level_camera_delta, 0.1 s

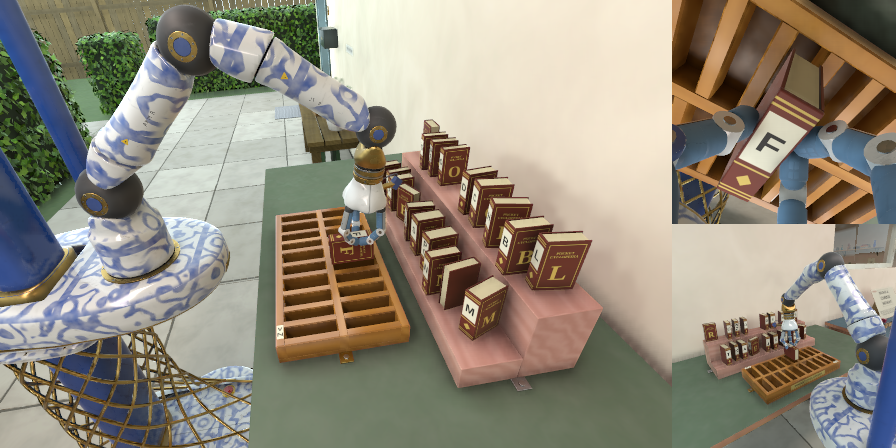R 19 453 634, -15 99 3, 14 6 -99, 18, tips 0 -25 146, 6 11 141, -7 11 141. Base. Camera 1430, -4 55 84, 100 7 0

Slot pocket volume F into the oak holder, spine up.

R506511500502500500485t500523490i490486492m510487492
